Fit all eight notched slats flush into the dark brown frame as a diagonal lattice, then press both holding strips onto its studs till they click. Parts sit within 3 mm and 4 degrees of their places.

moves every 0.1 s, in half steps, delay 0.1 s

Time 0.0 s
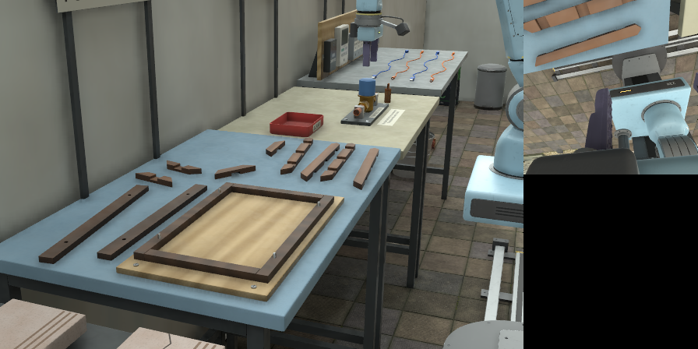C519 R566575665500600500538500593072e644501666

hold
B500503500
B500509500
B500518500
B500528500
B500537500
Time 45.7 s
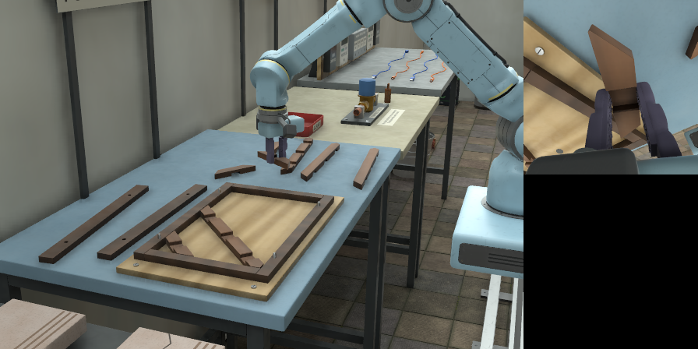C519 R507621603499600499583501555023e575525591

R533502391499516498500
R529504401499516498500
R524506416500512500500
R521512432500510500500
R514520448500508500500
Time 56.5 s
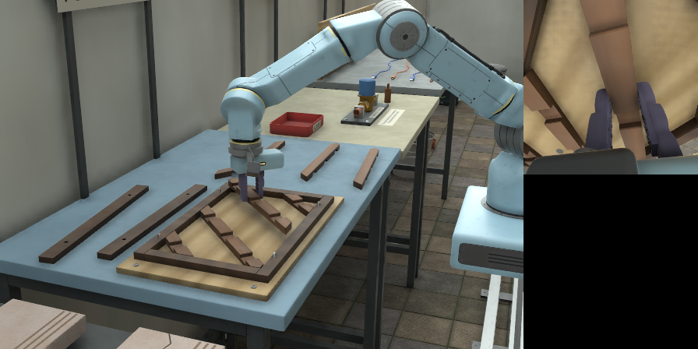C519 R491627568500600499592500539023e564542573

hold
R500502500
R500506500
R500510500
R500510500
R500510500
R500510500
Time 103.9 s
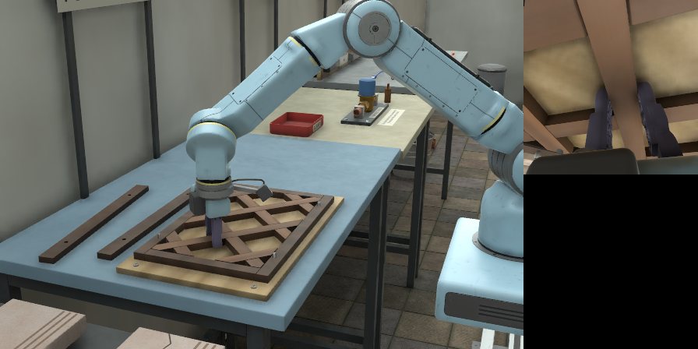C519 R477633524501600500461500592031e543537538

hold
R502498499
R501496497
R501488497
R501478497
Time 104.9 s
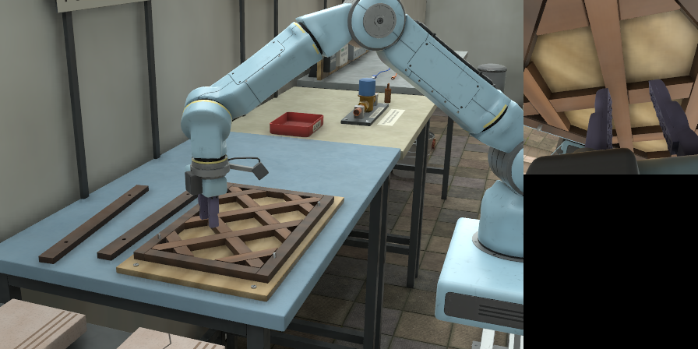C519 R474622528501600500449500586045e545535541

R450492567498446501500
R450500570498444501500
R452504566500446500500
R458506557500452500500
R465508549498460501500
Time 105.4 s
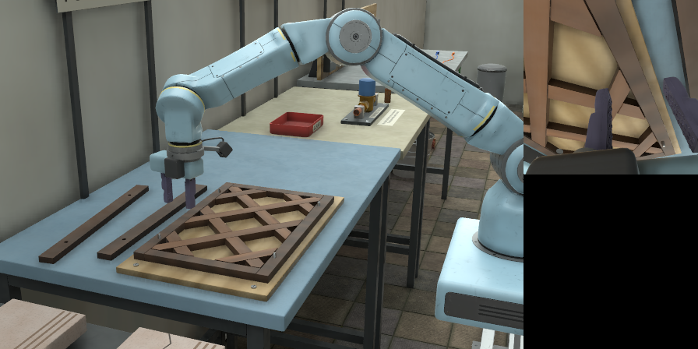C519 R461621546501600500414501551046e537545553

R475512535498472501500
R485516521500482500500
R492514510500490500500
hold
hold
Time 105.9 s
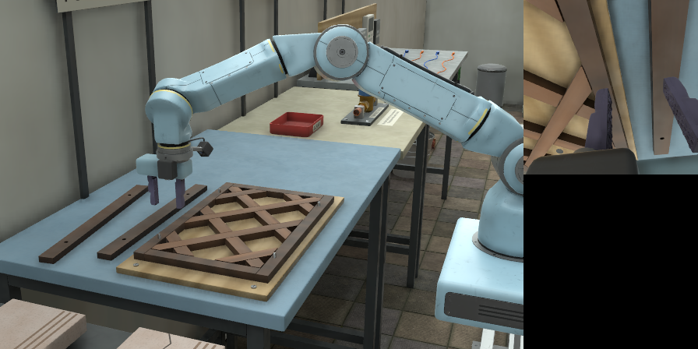C519 R457624552501600499407501537046e535551557

hold
hold
hold
R499500498
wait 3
R489508516
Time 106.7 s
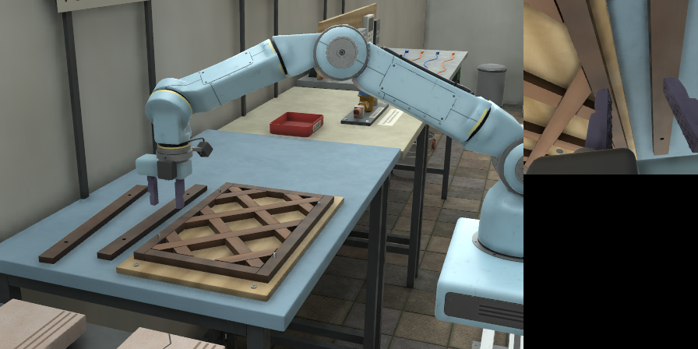C519 R457624552501600499407501537046e534551557

R477516534501500502500
R472520542
R474520538
R478526528
R486528519502500499500
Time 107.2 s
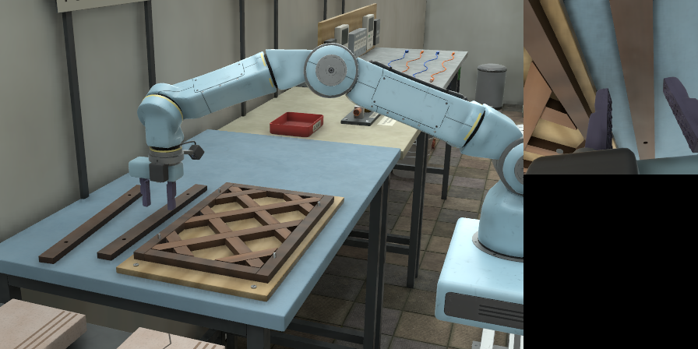C519 R450630561500600499407500537046e530562560

R494526509
R497524502
R498516501
R500510500
hold
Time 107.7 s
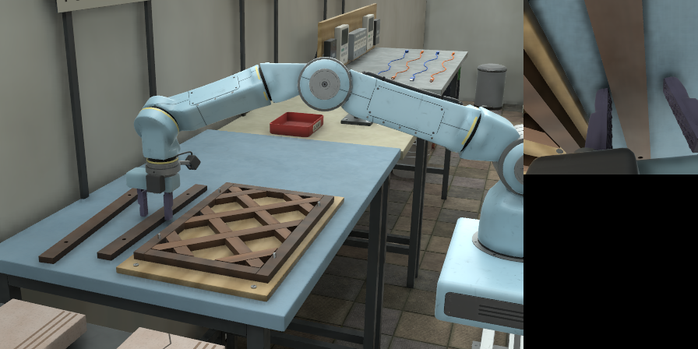C519 R449635562500600500407500537046e528566560

hold
hold
R500500500500500500460
R500500500500500500460
R500500500500500500460
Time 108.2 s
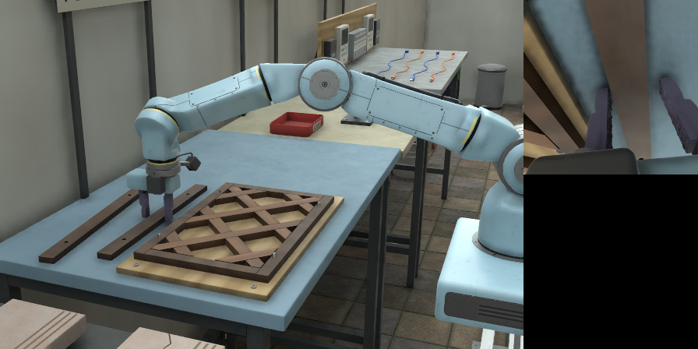C519 R449635562500600500407500537032e528566560

R500500500500500500468
hold
hold
hold
hold
R500472500
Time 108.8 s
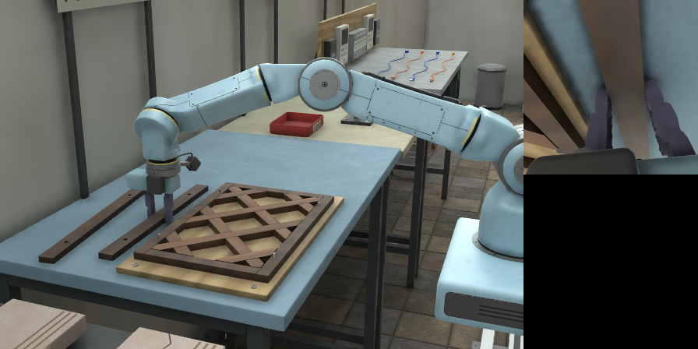C519 R449635562500600500407500537029e528566560

R502444499
R513428494
R526434488
R546456483
R560482476
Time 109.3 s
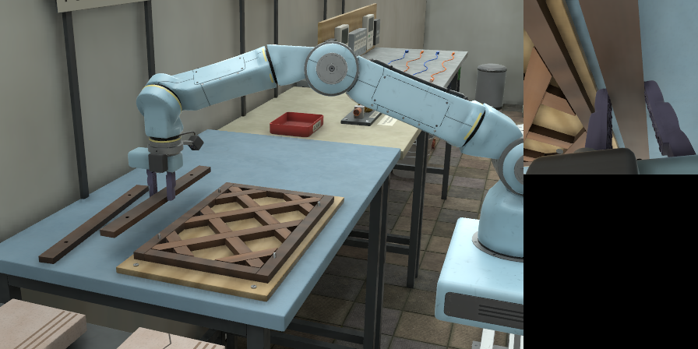C519 R453621560500600500407500537029e534552560

R560502476501500502500
R552516481
R535524487
R516522492
R503516498
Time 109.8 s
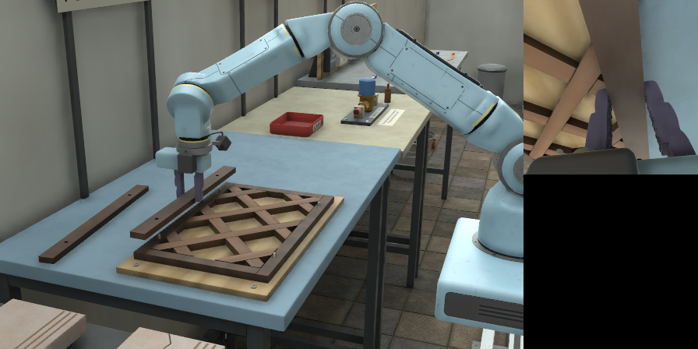C519 R466623555499600501407499537029e541541560

hold
hold
hold
R500500500
R500504500497500499500
R500508500
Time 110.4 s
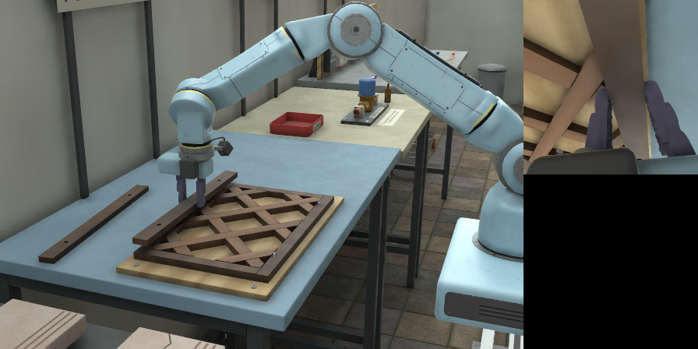C519 R467625555500600500407500537029e541542560

R500508500
R500506500
R500506500
R500508500
R500508500
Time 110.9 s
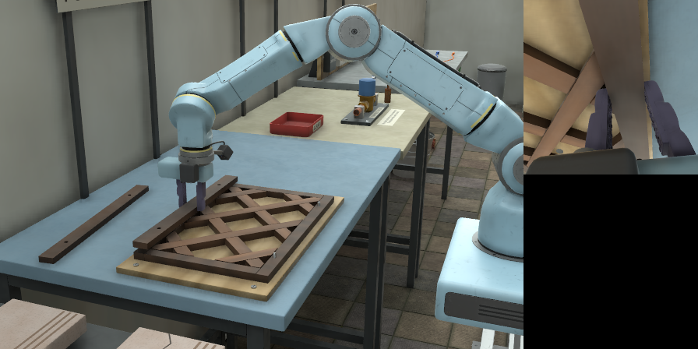C519 R467627555500600499407500537029e540543560

R500508500
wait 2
R500506500
R500510500
R500516500
R500520500
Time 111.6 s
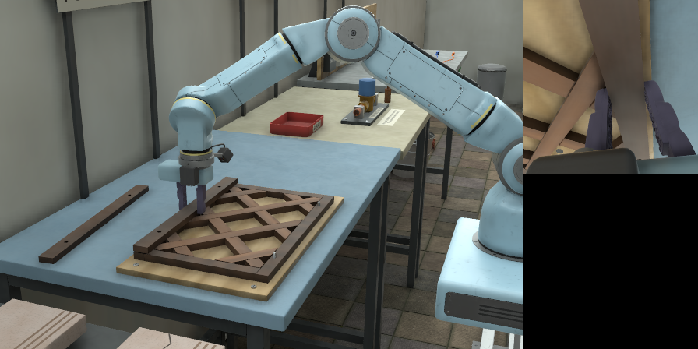C519 R467629555500600500407500537029e540543560

R500520500
R500522500
hold
R500524500
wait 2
R500514500
R500506500
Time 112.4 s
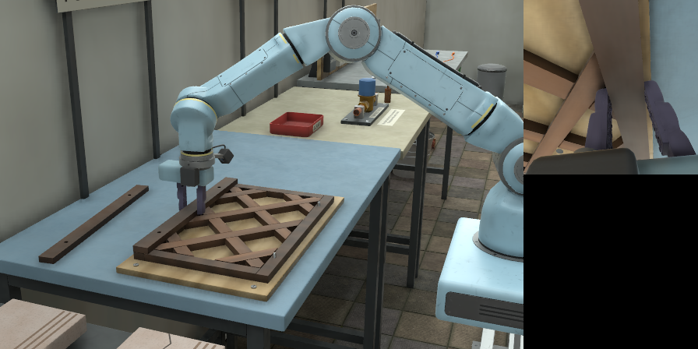C519 R467629555499600500407499537029e540543560

R500500500
R500496500
hold
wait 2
R500496500500500500510
R500496500500500500509
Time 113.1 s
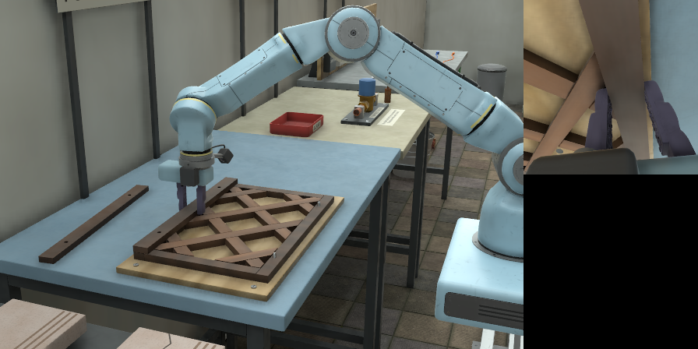C519 R467629555499600500407500537029e540543560

hold
hold
R500500500
R502498499
R503488498
R503476498
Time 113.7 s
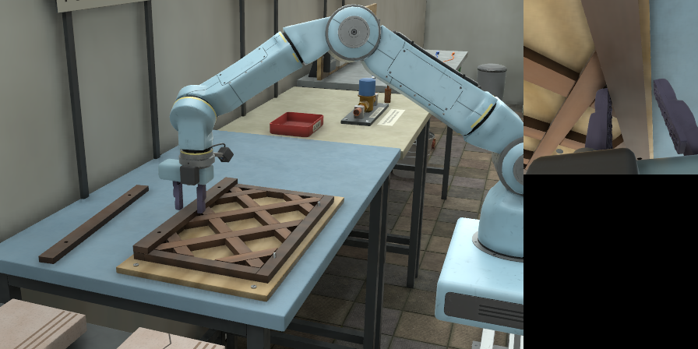C519 R467628555499600500407500537038e541542560

R497470499
R487472501500498504500
R461478506502494515508
R425484510504488528500
R391492515506484539500
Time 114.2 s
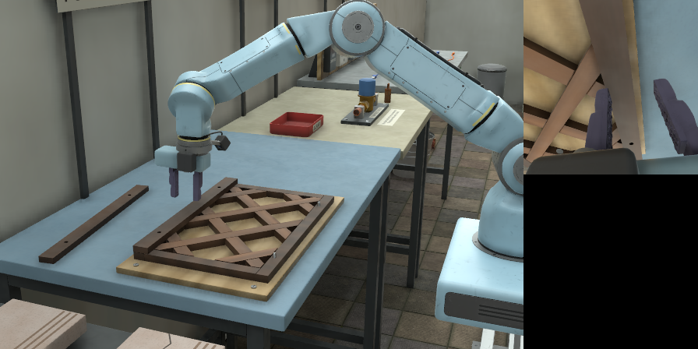C519 R461620556491600501406491534045e541542560

R372498518509480547500
R365500520511478550500
R369500518512480549500
R381504514512484545500
R403512512511488536500
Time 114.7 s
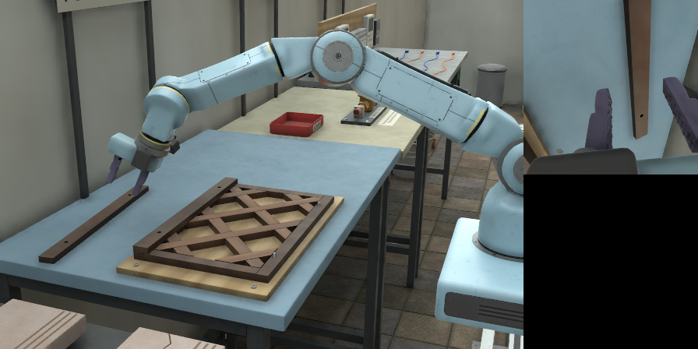C519 R427620560451587504414451515046e531561560

R431518511510490527500
R461522506505494516500
R482516502501498509500
R493510500500500504500
hold
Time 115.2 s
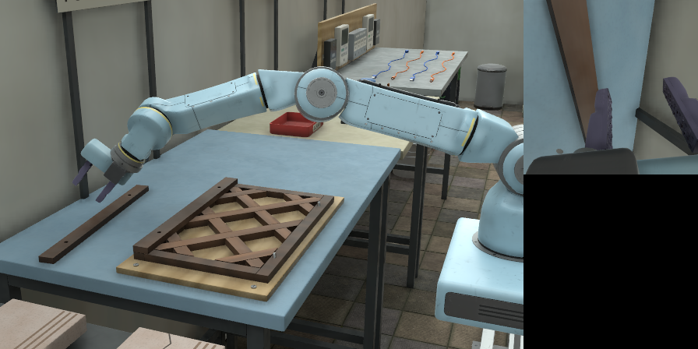C519 R414624562436577505423436507046e527571560

hold
R498518501
R498536501
R500540500
R506528501502500499500
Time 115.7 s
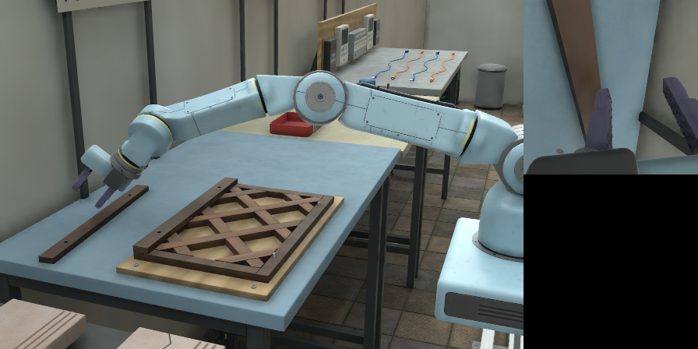C519 R413629562436577505424436507046e526574560

R524514501500500493500
R546506501499500484500
R562508503497500473500
R563508502498500468500
R560508502497500466500
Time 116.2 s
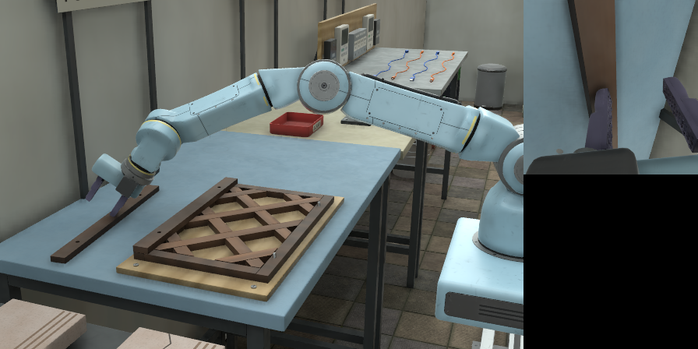C519 R424631563448585504415447507046e529565562

R558508501496500464500
R550508501497500466500
R542508499498500471500
R533508500498500478500
R524506501499500484500
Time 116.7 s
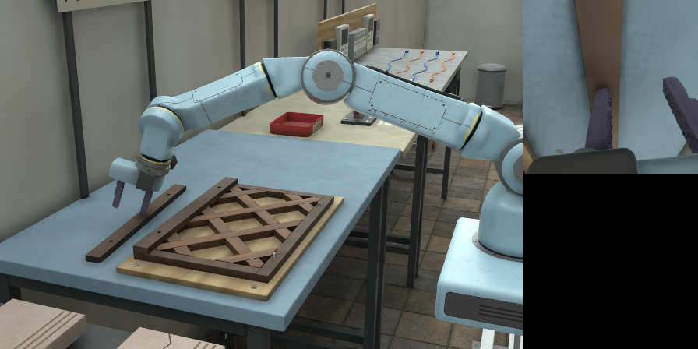C519 R437632563474596502404474508046e530563562

R513504501499500491500
R503502501
R500492500
R500480500
R500466496501500497500
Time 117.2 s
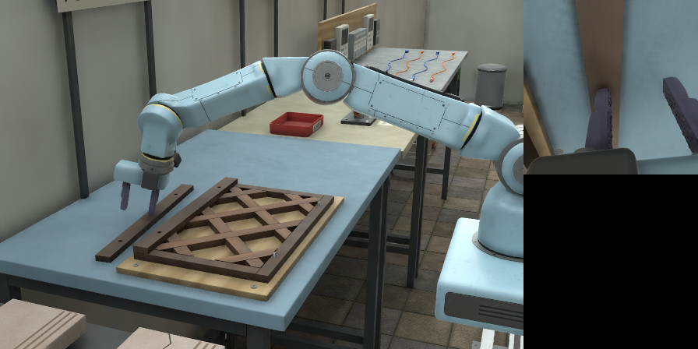C519 R440631563479598502403479508046e530563562

R505460490500504496500
R515466471497512488500
R527476457495518482500
R528492451496520479500
R527500454497518481500
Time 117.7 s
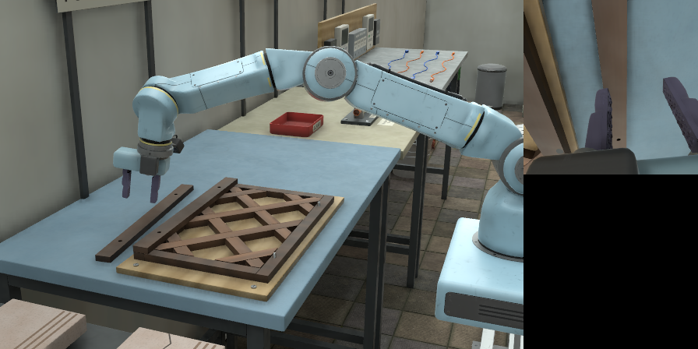C519 R444623556490599501402490518046e530561556

R521506465498514485500
R514506477500510488500
hold
hold
R501500502
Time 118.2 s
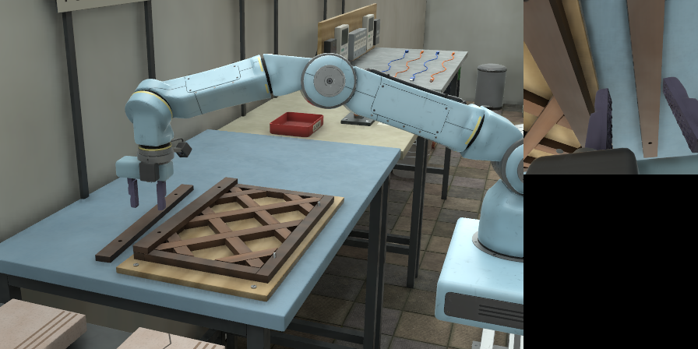C519 R448624549500600500404500528046e529563552

hold
R499502503
R496508519
R492516539498502501500
R490520547
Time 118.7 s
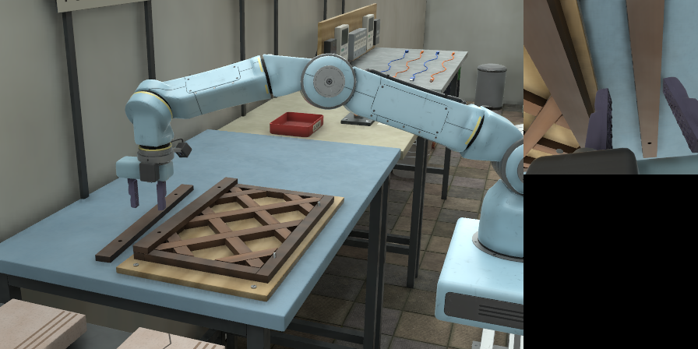C519 R447625552500600500404500528046e528565554

R490522544
R492526536500502500500
R495528525
R498526511
R499522503
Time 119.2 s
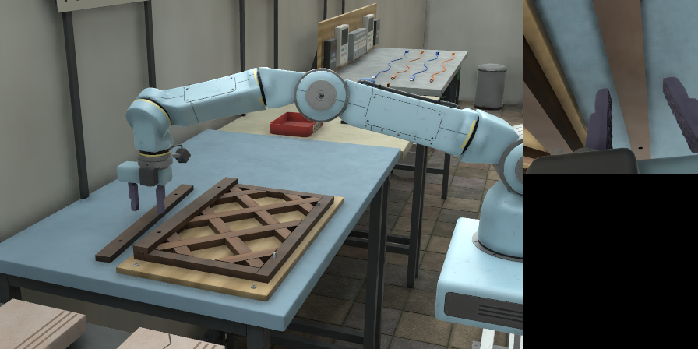C519 R445632561500600499404500529046e526572558

R500518500
R500512500
hold
hold
R500500500500500500460
